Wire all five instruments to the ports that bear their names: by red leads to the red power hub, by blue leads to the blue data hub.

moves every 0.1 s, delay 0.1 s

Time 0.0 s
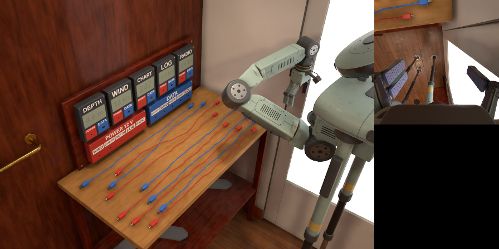C537 R614710571500600500571500570120e540676526

hold
R500497500
R500490500e500491500
R500482500e500482500
R500477500e500477500
R500478500e500478500
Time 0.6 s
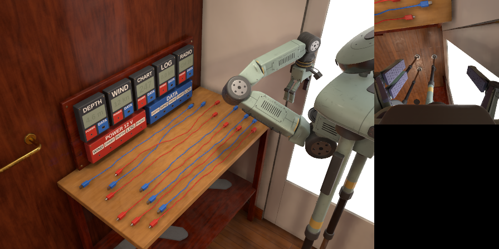C537 R614703571500600500571500570120e540670526

R500480500e500479500
R500487500e499485500
hold
hold
hold
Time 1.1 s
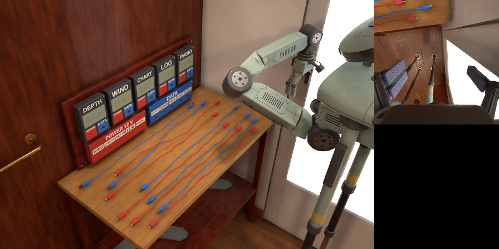C537 R614697571500600500571500570120e540664526

hold
hold
B500501500
B501504501
B502509502
B504514503
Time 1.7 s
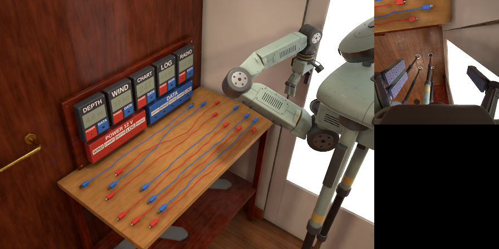C537 R612697570500600500571500570120e538664525

B505518504
R500500500 B506523505
B507528505
B508532506
B509534507
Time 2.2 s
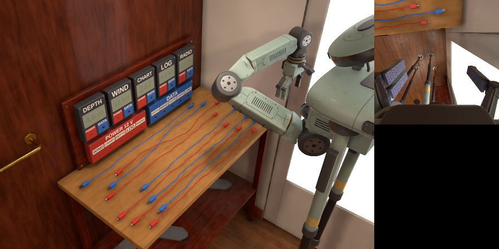C537 R599697562500600500570500572120e526664516

B509537508
B510539508
B511543509
B511544509
B511545509
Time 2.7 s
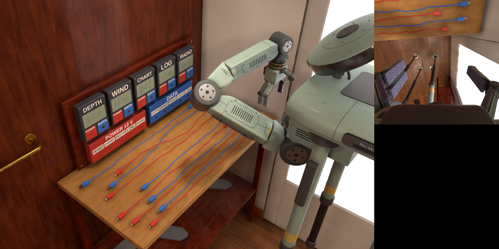C537 R576697549500600500567500574120e505664501

B511544509
B511544509
B511542509
B510541509
B510541509
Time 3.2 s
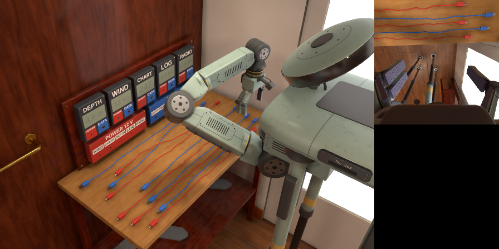C537 R553697534500600500565500576120e483664483

B509537508
B509535507
B508531506
B507528505
B506523505
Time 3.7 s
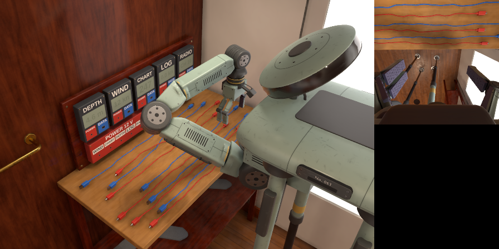C537 R535697522500600500563500578120e467664469

B505519504
B504514503
B502509502
hold
hold
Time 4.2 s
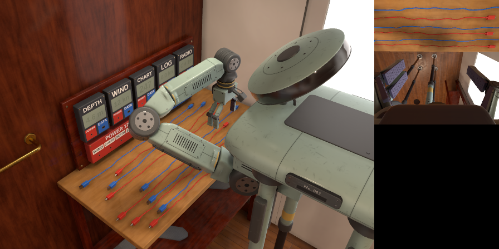C537 R529697517500600500562500578120e461664464

hold
hold
hold
hold
R503500502501500499500
R508499505502500497500
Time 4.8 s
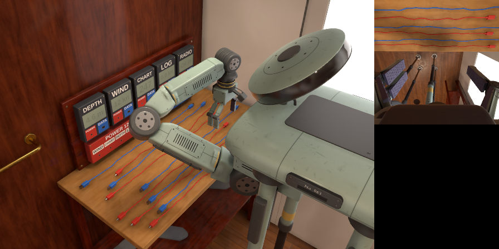C537 R529697517501600501562499578120e461664464

R514497509502500495500
R521495514503500492500e503499510
R529493518505500490500e503499512
R535491521506499487500e504500515
R541487523507499485500e505501518
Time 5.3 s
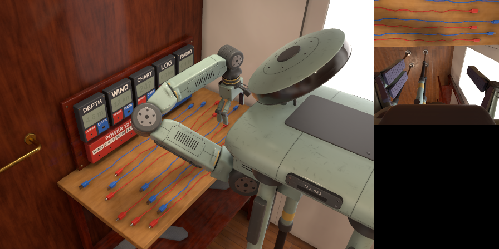C537 R542694525516598508561484578120e463664471

R549483526507499482500e507501522
R556477527507499479500e509501525
R562471527507499476500e510501526
R565464526507499474500e512501527
R569456525506500471500e514503530
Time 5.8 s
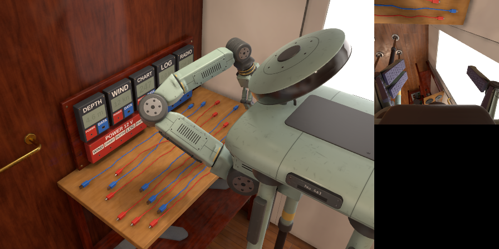C537 R572681539551584519547454575120e469663484

R571448522505500469500e516503531
R570441519503499467500e519503531
R569434516502500465500e522503532
R568426513500501463500e525503533
R562421509498501462500e527503532
